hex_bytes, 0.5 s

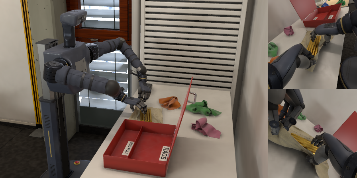R 48 918 1848, 41 91 -10, 88 -42 -23, 50, tips 15 15 124, 21 79 126, 4 80 126, -12 80 122, -28 82 109. L 45 891 1974, -28 94 -20, -52 2 85, 0, tips 15 -41 125, 21 -52 126, 4 -50 126, -13 -47 121, -27 -49 109. Base. Camera 1747, 0 38 93, 100 0 0

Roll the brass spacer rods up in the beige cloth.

6968298048008008007B8800800800800800800800800800800800800800800800800800800800800800FFF800800800800800800800800800800800800800800800800800800
